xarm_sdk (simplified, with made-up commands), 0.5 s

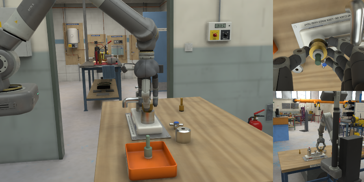R 599 -129 121, 0 0 -100, 40 92 0, 37, tips 0 -32 177, 30 31 178, 0 29 179, -30 31 178. Camera 304 -1018 349, 27 95 -19, 96 -28 -3
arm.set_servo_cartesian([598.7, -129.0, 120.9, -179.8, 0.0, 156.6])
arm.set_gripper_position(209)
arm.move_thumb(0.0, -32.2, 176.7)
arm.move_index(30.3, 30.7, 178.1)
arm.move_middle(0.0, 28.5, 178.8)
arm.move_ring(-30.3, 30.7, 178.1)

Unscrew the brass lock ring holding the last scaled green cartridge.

arm.set_servo_cartesian([599.1, -130.2, 120.7, -179.8, 0.0, 218.0])
arm.set_gripper_position(127)
arm.move_thumb(0.0, -23.6, 174.1)
arm.move_index(30.3, 31.6, 178.4)
arm.move_middle(0.0, 11.2, 173.2)
arm.move_ring(-30.3, 30.2, 178.1)
